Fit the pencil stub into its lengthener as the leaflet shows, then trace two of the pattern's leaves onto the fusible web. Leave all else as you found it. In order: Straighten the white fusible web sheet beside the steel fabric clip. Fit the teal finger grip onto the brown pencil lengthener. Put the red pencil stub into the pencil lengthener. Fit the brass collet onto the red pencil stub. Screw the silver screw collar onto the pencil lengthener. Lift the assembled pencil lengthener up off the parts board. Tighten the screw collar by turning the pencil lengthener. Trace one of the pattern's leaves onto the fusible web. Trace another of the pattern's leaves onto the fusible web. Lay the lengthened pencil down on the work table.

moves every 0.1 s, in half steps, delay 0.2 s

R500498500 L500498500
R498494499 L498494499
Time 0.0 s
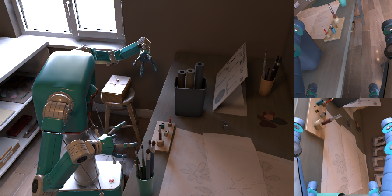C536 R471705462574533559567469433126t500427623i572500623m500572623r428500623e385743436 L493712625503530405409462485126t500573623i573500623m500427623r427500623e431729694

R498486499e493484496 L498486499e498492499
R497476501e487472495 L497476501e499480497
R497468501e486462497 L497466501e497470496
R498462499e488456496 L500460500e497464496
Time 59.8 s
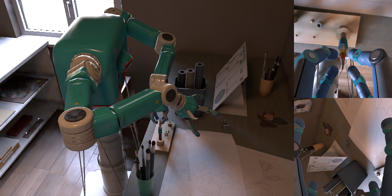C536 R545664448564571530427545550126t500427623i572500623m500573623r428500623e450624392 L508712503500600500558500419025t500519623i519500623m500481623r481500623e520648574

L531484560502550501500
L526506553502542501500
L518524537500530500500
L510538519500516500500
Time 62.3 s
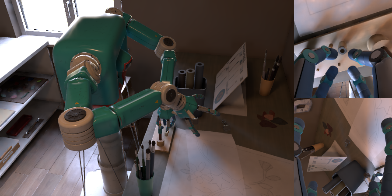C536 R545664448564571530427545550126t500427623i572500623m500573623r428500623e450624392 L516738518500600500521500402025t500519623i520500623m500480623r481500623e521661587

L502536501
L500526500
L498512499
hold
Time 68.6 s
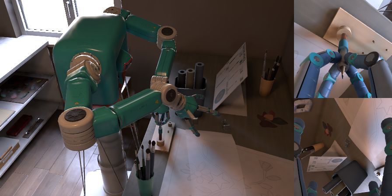C536 R545664448564571530427545550126t500427623i572500623m500573623r428500623e450624392 L509718503499600498416501554010t500512622i512500622m500488623r488500622e522641573

L498498499500530500500
hold
hold
L499498502500500500500
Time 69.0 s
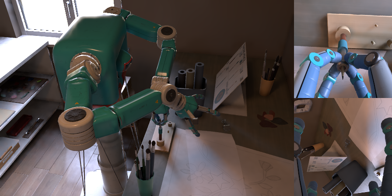C536 R545664448564571530427545550126t500427623i572500623m500573623r428500623e450624392 L509718503498600498447500585010t500512622i512500622m500488623r488500622e521640572

hold
hold
L498498499500458500500e499510502
L498500499498418499500
L497502501498404499500
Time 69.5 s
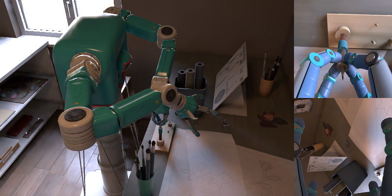C536 R545664448564571530427545550126t500427623i572500623m500573623r428500623e450624392 L509718504498600498444500583010t500512622i512500622m500488623r488500622e521640572

L499502502498402499500
L500504500500400500500
L500504500500402500500
L500502500499402497500i472501479r527501481e496518503
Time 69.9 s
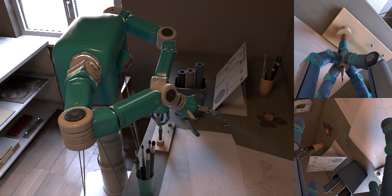C536 R545664448564571530427545550126t500427623i572500623m500573623r428500623e450624392 L509719503500600497403500524010t500512622i512500622m500488623r488500622e521642573

L497500501499402497500
L497502501498402499500
L498500499498402499500
L498500499498402499500
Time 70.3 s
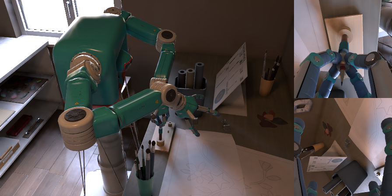C536 R545664448564571530427545550126t500427623i572500623m500573623r428500623e450624392 L509720503501600498412500452010t500512622i512500622m500488623r488500622e521646573

L497498501498402499500
L499498502498400499500
L500498500498406499500
L498498499498422499500e495518502
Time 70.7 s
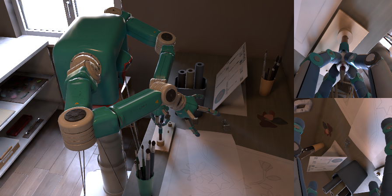C536 R545664448564571530427545550126t500427623i572500623m500573623r428500623e450624392 L509720503502600500468500405010t500512622i512500622m500488623r488500622e520648573

L498498499499444497500
L499498502501470498500
hold
hold
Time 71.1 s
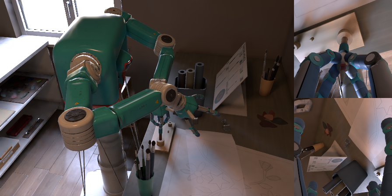C536 R545664448564571530427545550126t500427623i572500623m500573623r428500623e450624392 L509720503502600500519500402010t500512622i512500622m500488623r488500622e519651573

L498498499498462499500
L498498499498422499500
L497498501498410499500
L497496501498408499500
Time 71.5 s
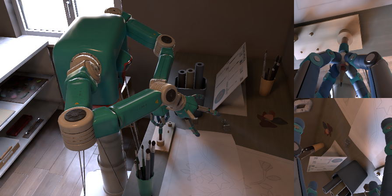C536 R545664448564571530427545550126t500427623i572500623m500573623r428500623e450624392 L509720503502600501540500408010t500512622i512500622m500488623r488500622e519652573

L497496501498410499500
L500498500498410499500e490524501
L498498499500408500500
L497498501500410500500
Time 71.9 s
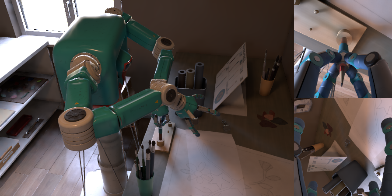C536 R545664448564571530427545550126t500427623i572500623m500573623r428500623e450624392 L509720503501600502589500455010t500512622i512500622m500488623r488500622e517655574

L499498502499410497500
L499498502499408497500
L500498500498408499500i472501479r527501481
L498498499498412499500i472501479r527501481e486528504
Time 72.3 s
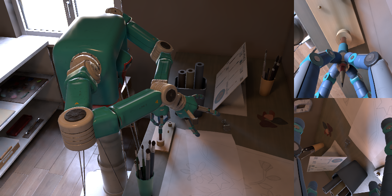C536 R545664448564571530427545550126t500427623i572500623m500573623r428500623e450624392 L509720504499600502598500522010t500512622i512500622m500488623r488500622e515660574

L497498501501428498500i472501479r527501481
L497496501500448500500i472501479r527501481
L500496500500472500500i472501479r527501481
L500498500i472501479r527501481
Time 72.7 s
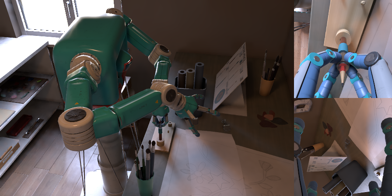C536 R545664448564571530427545550126t500427623i572500623m500573623r428500623e450624392 L509720504498600502568500573010t500512622i512500622m500488623r488500622e513665575

Li472501479r527501481
Li472501479r527501481
L497498501500508500500i472501479r527501481
L499498502500544500500i472501479r527501481
L500500500500582500500i472501479r527501481
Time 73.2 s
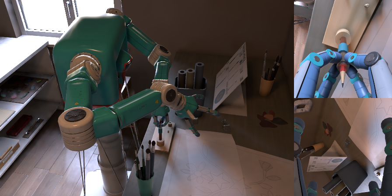C536 R545664448564571530427545550126t500427623i572500623m500573623r428500623e450624392 L509720503498600501562500578010t500512622i512500622m500488623r488500622e512666575

L500500500502600501500i472501479r527501481
L500500500502604501500i472501479r527501481
L500502500502604501500i472501479r527501481
L500502500502604501500i472501479r527501481
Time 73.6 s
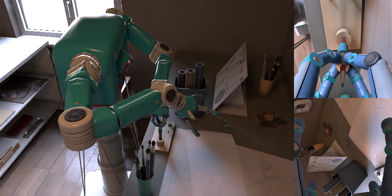C536 R545664448564571530427545550126t500427623i572500623m500573623r428500623e450624392 L509720503499600502593500537010t500512622i512500622m500488623r488500622e514662574

L499502502502602501500i472501479r527501481
L499504502502602501500i472501479r527501481
L500504500502604501500i472501479r527501481
L500504500502604501500i472501479r527501481
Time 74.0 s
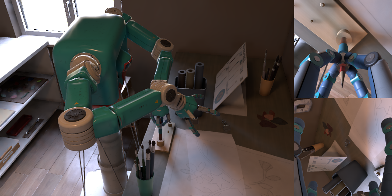C536 R545664448564571530427545550126t500427623i572500623m500573623r428500623e450624392 L509720503501600502592500461010t500512622i512500622m500488623r488500622e517657573

L499504502502604501500i472501479r527501481
L499504502501604503500i472501479r527501481
L499504502502604501500i472501479r527502481e504492505
L499504502502602501500i472501479r527502481
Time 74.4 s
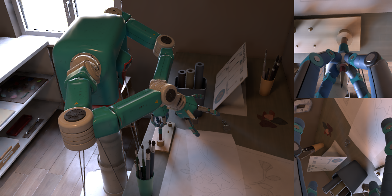C536 R545664448564571530427545550126t500427623i572500623m500573623r428500623e450624392 L509721503502600501537500407010t500512622i512500622m500488623r488500622e518652573

L500504500502604501500i472501479r527502481
L500504500502604501500i472501479r527502481
L499504502502604501500i472501479r527502481
L501504503502604501500i472501479r527502481
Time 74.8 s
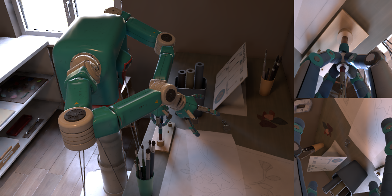C536 R545664448564571530427545550126t500427623i572500623m500573623r428500623e450624392 L509721503502600500460500408010t500512622i512500622m500488623r488500622e520649573

L499502502502602501500i472502479r527502481
L499502502502604501500i472502479r527502481
L499504502502606501500i472502479r527502481
L500502500502604501500i472502479r527502481
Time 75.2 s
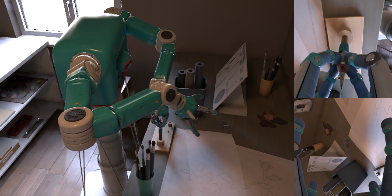C536 R545664448564571530427545550126t500427623i572500623m500573623r428500623e450624392 L509721503501600498407501463010t500512622i512500622m500488623r488500622e521645573

L500502500502602501500i472502479r527502481
L500504500502604501500i472502479r527502481
L499502502502604501500i472502479r527502481
L499502502502600501500i472502479r527502481
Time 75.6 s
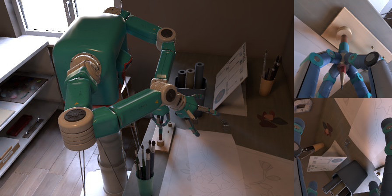C536 R545664448564571530427545550126t500427623i572500623m500573623r428500623e450624392 L509721503500600498408501540010t500512622i512500622m500488623r488500622e521642572

L500502500502582501500i472502479m499530478r527502481
L498502499502560501500i472502479m499530478r527502481
L497502501502532501500i472502479m499530478r527502481
Li472502479m499530478r527502481
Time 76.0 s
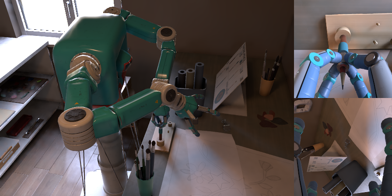C536 R545664448564571530427545550126t500427623i572500623m500573623r428500623e450624392 L509721503498600498457501590010t500512622i512500622m500488623r488500622e521641571

Li472502479m499530478r527502481
Li472502479m499530478r527502481
Rt500504500i496500500m500496500r504500500 Li472502479m499530478r527502481
R503494499503500499500t500512500i488500500m500488500r512500500 L497498501i472502480m499530478r527502481
R507488499505502498500t500512500 L497492501i472502480m499530478r527502481
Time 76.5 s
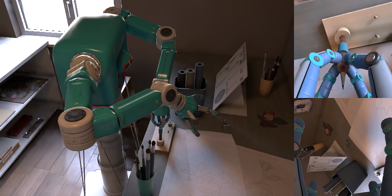C536 R545664448564571530427545550126t500427623i572500623m500573623r428500623e450624392 L509721503497600499470500596010t500512622i512500622m500488623r488500622e521641571

R513480498510502494500t500510499i489500499m500490499r511500499 L498482499i472502480m499530478r527502481
R519472499514500492500t500507499i490500499m500490499r511500499 L498470499i472502479m499530478r527502481
R524464497516500488500t500506500i489500500m500489500r511500500 L497460501i472502479m499530478r527502481
R530458498519498485500t500505500i488500500m500488500r512500500 L499454502498496499500i472502479m499530478r527502481
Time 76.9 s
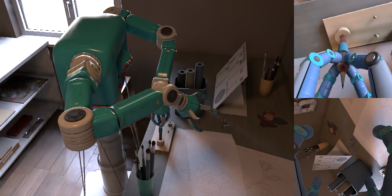C536 R547661448566567533428545554106t500441623i559500623m500560623r441500623e450624392 L509718503497600499470500595010t500512622i512500622m500488623r488500622e521640571

R531456497520498484500t500505500i487500500m500488500r513500500 L502452501498480499500i472502480m499530478r527502481
R533454498520498484500t500506500i488500500m500488500r512500500 L506448501499456497500i472502480m499530478r527502481e508478514
R534454496522498485500t500508500i488500500m500488500r512500500 L516446504495428497500i472502480m499530478r527502481
R533454498521498486500t500509500i488500500m500488500r512500500 L524444506488410496500i472502479m499530478r527502481
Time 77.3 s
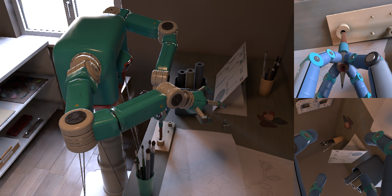C536 R554652448573554543433544559086t500447623i545500623m500546623r455500623e451626392 L509709504498600498460501592010t500512622i512500622m500488623r488500622e523634573

R533454498519496485500t500509500i488500500m500488500r512500500 L536442508482402495500i472502479m499530478r527502481
R533454498520496484500t500510500i488500500m500488500r512500500 L544440510478398495500i472502479m499530478r527502481
R533456498521496486500t500512500i495500500m500493500r505500500 L548440512475400496500i472502479m499530478r527502481
R533454498521496486500t500512500i495500500m500495500r505500500 L550438513471400498500i472502480m499530478r527502481
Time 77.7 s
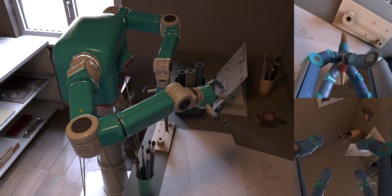C536 R562642447577538552436542564063t500457623i532500623m500533623r468500623e454632393 L516697505505599490411509545010t500512622i512500622m500488623r488500622e526628579

R533454498521496486500t500512500i497500500m500496500r503500500 L550438513469400503500i472502480m499530478r527502481
R533456498521496486500t500502500i494500499m500495499r505500499 L550438513464402508500i472502479m499530478r527502481
R533454498522496485500t500508497i483500494m500483494r516500494 L551438512460402510500i472502479m499530478r527502481
R532456499521494486500t500502499i498500499m500498499r502500499 L551440512459404512500i472502479m499530478r527502481e508502548
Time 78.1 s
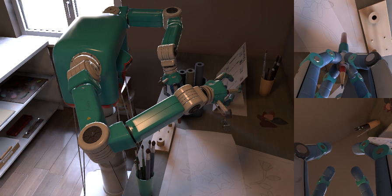C536 R570632446578521559438537569042t500471623i526500623m500526623r474500623e461641395 L528684507517596477405509470010t500512622i512500622m500488623r488500622e530622589

R525462504517490489500t500509497i491500496m500491496r509500496 L548440512457408516500i472502480m499530478r527502481e507510542
R517468514515486492500t500499502i508500503m500507503r493500503 L548440512456408519500i472502480m499530478r527502481
R506476526514482496500t500500501i500500501m500500501r500500501 L550440513452412522500i472502479m499530478r527502481
R494486536509476500500t500504499i495500498m500494498r505500498 L548440512448414524500i472502479m499530478r527502481
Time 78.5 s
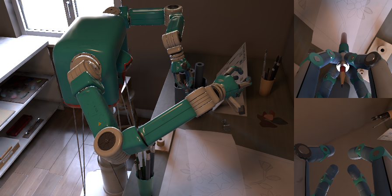C536 R577623447575505566437533570028t500477621i518500620m500518620r482500620e470650401 L540670510528589464449482416010t500512622i512500622m500488623r488500622e531622600

R488492543507470504500t500500501i504500501m500505501r495500501 L549440511446416528500i472502479m499530478r527502481
R482494550504468505500r494500502e531504519 L549440511444418531500i472502480m499530478r527502481
R481496551504468505500i508500503e529500518 L551440512441422534500i472502480m499530478r527502481
R480496553503468506500 L548440512440424536500i472502480m499530478r527502481
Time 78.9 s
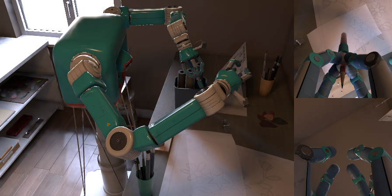C536 R575621456561500580423527558028t500477622i519500621m500518621r481500621e478653406 L552658512538579453515444418010t500512622i512500622m500488623r488500622e532625608

R480498553503466506500 L548440512436426538500i472502479m499530478r527502481
R480498553502466505500 L548442512434432542500i472502479m499530478r527502481
R481498551501468507500e541508538 L542446514431440547500i472502480m499530478r527502481
R481496551501468507500 L533448518428448552500i472502480m499530478r527502481
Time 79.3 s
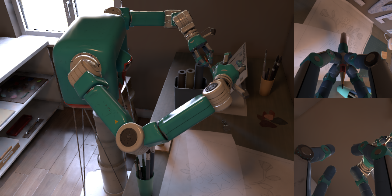C536 R571621468539500592410522538036t500475623i525500623m500525623r475500623e486654411 L564645515547567443567431474010t500512622i512500622m500488623r488500622e532631612

R483496552502470508500 L522456526427460563500i472502480m499530478r527502481
R487496550501474507500 L512462532425472571500i472502480m499530478r527502481
R490498544501482507500 L505468537428480579500i472502480m499530478r527502481
R493496542501488507500 L499470540429488584500i472502480m499530478r527502481
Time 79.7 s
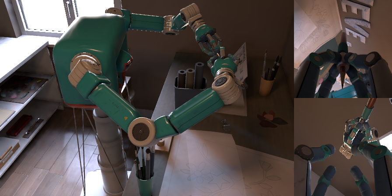C536 R567621479516500599403516516036t500475623i525500623m500525623r475500623e494654419 L571634519543553427590470532010t500512622i512500622m500488623r488500622e530641616

R497496539501494507500 L496472541435496590500i472502480m499530478r527502481
R499496536501498507500 L496472541442502594500i472502480m499530478r527502481
R500498534501500507500 L499472540449508598500i472502480m499530478r527502481
R500498534501502507500 L498472538456514599500i472502480m499530478r527502481e489530483
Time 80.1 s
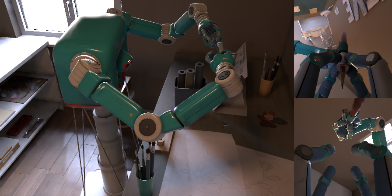C536 R567621488508500600401511508036t500475623i525500623m500525623r475500623e499654424 L571628528521531407580550534010t500512622i512500622m500488623r488500622e526656620

R500496530501502507500 L498476533464516601500i472502480m499530478r527502481e493520480
R499496522502500505500 L497480526476514599500i472502480m499530478r527502481e497508489
R498498517500500504500 L498484517487512579500i472502480m499530478r527502481
R499498511 L497490510495508556500i472502480m499530478r527502481
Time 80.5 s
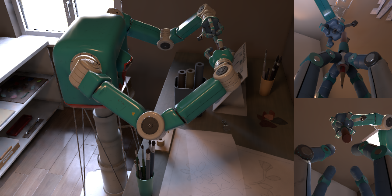C536 R567621495509500600401505509036t500475623i525500623m500525623r475500623e501654427 L571623536497507400522597506010t500512622i512500622m500488623r488500622e523662617

R498496504499500502500 L496494503498504529500i472502480m499530478r527502481
L497496501i472502480m499530478r527502481
Li472502480m499530478r527502481
Li472502480m499530478r527502481
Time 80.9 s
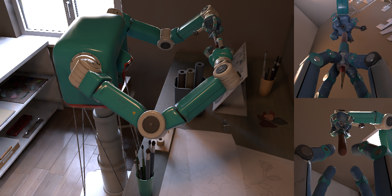C536 R567621497509500600400503509036t500475623i525500623m500525623r475500623e501654428 L571621538491500400486599501010t500512622i512500622m500488623r488500622e523662617

Li472502480m499530478r527502481
L497496501500500500500i472502480m499530478r527502481
R497496501 Li472502480m499530478r527502481
Li472502480m499530478r527502481
Li472502480m499530478r527502481
Li472502480m499530478r527502481
Li472502480m499530478r527502481
R498496499 Li472502479m499530477r527502481
R499498502 Li472502479m499530477r527502481
R503500504 Li472502480m499530478r527502481
R509504509 Li472502480m499530478r527502481
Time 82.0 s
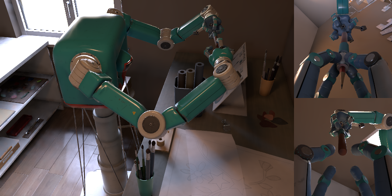C536 R568621497509500600400503509036t500475623i525500623m500525623r475500623e501654427 L571621538491500400486599501010t500512622i512500622m500488623r488500622e523662617

R514506517 Li472502480m499530478r527502481
R514506524e510498515 Li472502479m499530477r527502481
R510502533e510496515 Li472502479m499530477r527502481
R503498540e511498517 Li472502480m499530478r527502481
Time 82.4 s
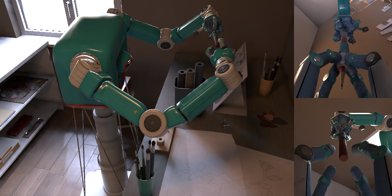C536 R570622499509500600400503509036t500475623i525500623m500525623r475500623e503654430 L571621538491500400486599501010t500512622i512500622m500488623r488500622e523662617

R500498546e510502519 Li472502480m499530478r527502481
R500498546e511504522 Li472502480m499530478r527502481
R499496547e511502522 Li472502479m499530477r527502481
R499496540e508500518 Li472502479m499530477r527502481
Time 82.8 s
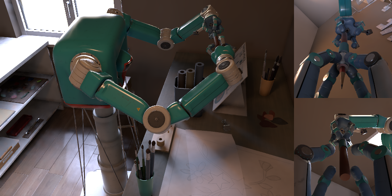C536 R572623507509500600400503509036t500475623i525500623m500525623r475500623e505653434 L571621538491500400486599501010t500512622i512500622m500488623r488500622e523662617

R500496530e506500515 Li472502479m499530477r527502481
R498496517e502500508 Li472502479m499530477r527502481
R497498505503500499500e501502503 Li472502480m499530478r527502482
R497498501 Li472502480m499530478r527502482
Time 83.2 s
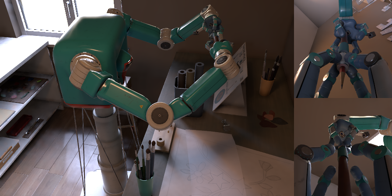C536 R572623516509500600400503509036t500475623i525500623m500525623r475500623e508653438 L571621538491500400486599501010t500512622i512500622m500488623r488500622e523662617

R497498501500500500500 Li472502480m499530478r527502481
R497496501 Li472502480m499530478r527502481
R496494500 Li472502480m499530478r527502481
R491490500 Li472502480m499530478r527502481
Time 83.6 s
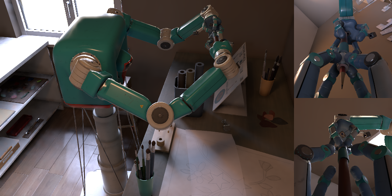C536 R572623517509499600400503509036t500475623i525500623m500525623r475500623e508654438 L571621538491500400486599501010t500512622i512500622m500488623r488500622e523662617

R488488501 Li472502480m499530478r527502481
R486488501 Li472502480m499530478r527502481
R488490501 Li472502480m499530478r527502481
Li472502480m499530478r527502481
